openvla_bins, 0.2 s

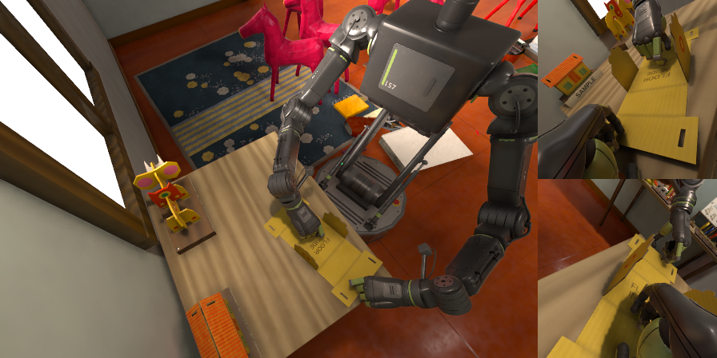R 127 162 830, 3 48 88, 70 62 -36, 28, tips 16 18 106, 16 77 107, 6 44 74, -10 40 66, -22 39 60. L 283 316 726, -9 43 90, 99 12 4, 27, tips 16 -18 106, 16 -76 107, 6 -43 74, -10 -40 66, -22 -39 59. Base. Camera 806, -6 -50 -86

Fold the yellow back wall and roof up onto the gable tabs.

128 128 128 128 128 128 85 128 128 128 128 127 129 128 128 128 128 128 128 128 128 128 127 127 128 128 128 128 70 128 128 128 128 128 128 128 128 128 128 128 128 128 128 128 128 128 128
